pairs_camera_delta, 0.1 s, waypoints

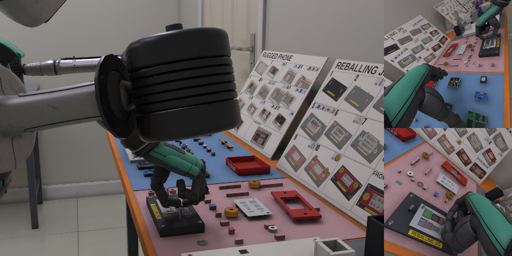R -15 143 800, 4 97 23, 98 -8 18, 0, tips 18 37 106, 19 53 108, 7 44 68, -10 41 61, -22 40 55. L -66 13 1099, 7 99 -8, -79 11 60, 96, tips 15 12 123, 21 -106 124, 4 -106 125, -13 -107 122, -28 -104 102. Base. Camera 335, 0 -98 -21

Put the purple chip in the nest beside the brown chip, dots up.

R: position x=+0 y=+3 z=+0 rotation rx=-0.6 ry=+1.7 rz=+0.5 thumb thumb_x=+0 thumb_y=+1 thumb_z=-1 index index_x=+1 index_y=-2 index_z=+0 middle middle_x=+0 middle_y=+0 middle_z=+0 ring ring_x=+0 ring_y=+0 ring_z=+0 little little_x=+0 little_y=+0 little_z=+0 | L: position x=+1 y=+0 z=+0 rotation rx=-0.1 ry=-0.6 rz=-0.5 | base forward=+1 left=+0 turn_left=+0.0
